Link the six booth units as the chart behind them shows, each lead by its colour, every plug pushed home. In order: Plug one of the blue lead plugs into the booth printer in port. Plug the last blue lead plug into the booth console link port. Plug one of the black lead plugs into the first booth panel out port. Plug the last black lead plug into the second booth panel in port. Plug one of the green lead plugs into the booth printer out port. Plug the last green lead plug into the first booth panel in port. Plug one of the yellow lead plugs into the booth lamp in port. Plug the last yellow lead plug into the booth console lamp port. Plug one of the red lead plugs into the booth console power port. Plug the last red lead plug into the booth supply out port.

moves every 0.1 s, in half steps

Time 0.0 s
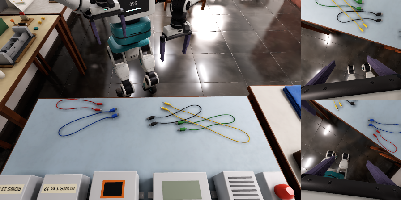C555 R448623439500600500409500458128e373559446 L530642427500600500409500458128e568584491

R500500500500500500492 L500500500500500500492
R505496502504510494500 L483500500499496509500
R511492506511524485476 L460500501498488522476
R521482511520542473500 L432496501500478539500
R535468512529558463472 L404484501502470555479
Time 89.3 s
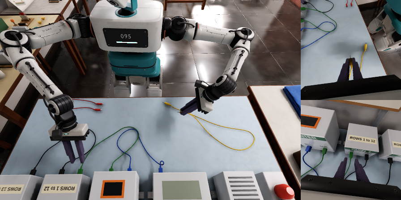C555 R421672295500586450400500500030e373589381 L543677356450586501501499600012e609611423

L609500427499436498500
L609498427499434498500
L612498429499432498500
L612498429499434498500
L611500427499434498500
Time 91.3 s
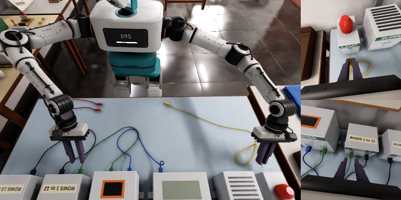C555 R421672295500586450400500500030e373589381 L620682295500587450400500500012e601620402

hold
L496500491
L493502481
L495502481
L498500484
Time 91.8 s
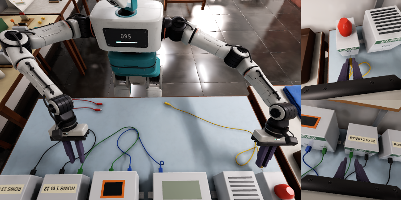C555 R421672295500586450400500500030e373589381 L619682292500587450400500500012e599620398

L499498486
L499500486
L502500482
L501500480
L499498475
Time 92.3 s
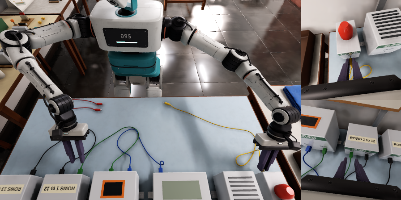C555 R421672295500586450400500500030e373589381 L619682288500587451400500500012e595621393

L499500470
hold
L499500481
hold
hold
L498500494
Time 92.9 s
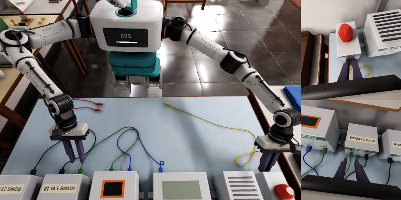C555 R421672295500586450400500500030e373589381 L619682286500588452400500500012e592621389

L499500503
L497500503
L497498503
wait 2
L497498503501500502518
hold
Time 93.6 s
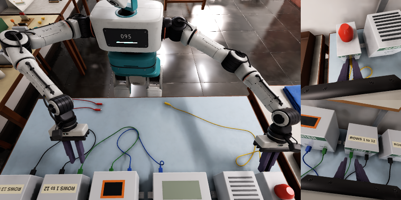C555 R421672295500586450400500500030e373589381 L619682286501586450400500499012e594621392

hold
hold
hold
hold
L501490508
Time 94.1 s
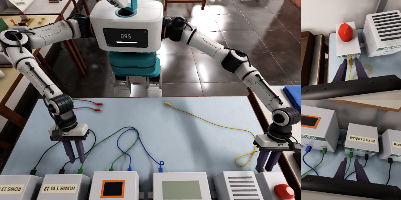C555 R421672295500586450400500500030e373589381 L619681287500587450400500499030e594621392

L500464522
L486448542500510500500
L461448565500528500500
L435464581500544500500
L414484587501558502500
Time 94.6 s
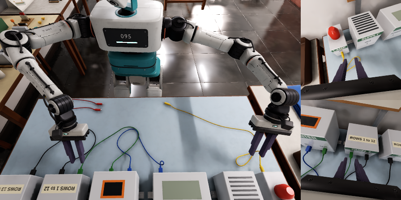C555 R421672295500586450400500500030e373589381 L608670303489586451403501524030e604616408

L401500588501566502500
L399504587501570502500
L399504589503570501500
L399502589503568501500
L399502589501568504500
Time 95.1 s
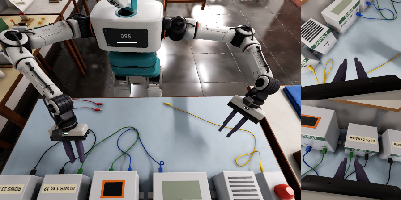C555 R421672295500586450400500500030e373589381 L580671328462587468436501577030e609610423

L399502589501570504500
L402504590501570502500
L401504588501568502500
L401502588503566501500
L403502587503566501500
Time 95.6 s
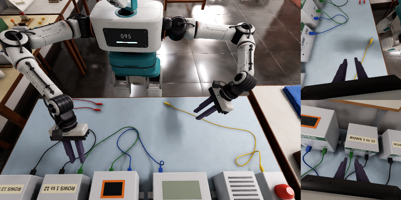C555 R421672295500586450400500500030e373589381 L553672352451587498495500600030e609609426

L405504586501566502500
L405506586501564502500
L410514584501552502500e494516468
L415530580501534502500
L428536569501516502500
